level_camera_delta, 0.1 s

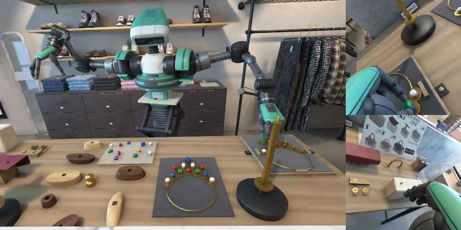R -613 110 844, 0 100 0, -61 0 -79, 96, tips 15 -12 123, 21 106 124, 4 106 125, -13 107 122, -28 104 102. L 360 355 600, -2 100 -1, 3 1 100, 2, tips 15 -36 124, 15 -63 125, 7 -45 64, -11 -42 57, -22 -41 52. Base. Camera 421, -1 38 93, 100 3 0

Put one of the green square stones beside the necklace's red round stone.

R500500500 L529510503500498499498t501492498i501507498m500500500r500500500l500500500 B500500500
